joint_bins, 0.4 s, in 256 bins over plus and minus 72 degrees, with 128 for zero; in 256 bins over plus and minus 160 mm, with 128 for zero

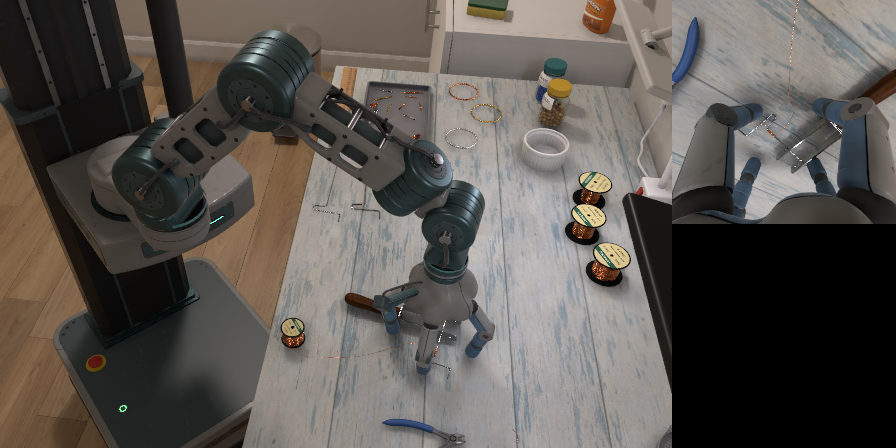R joints -1 -32 36 91 0 53 -91, 595 234 21, 1 0 -100, -54 84 0, 93, tips 0 -51 161, 62 0 158, 0 61 157, -62 0 158. Torso joints 472. Camera 980 -258 869, -56 44 -71, 61 79 1

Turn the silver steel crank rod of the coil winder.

128 128 128 128 128 128 128 143 128 129 128 128 128 128 128 128 128 128 128 128 128
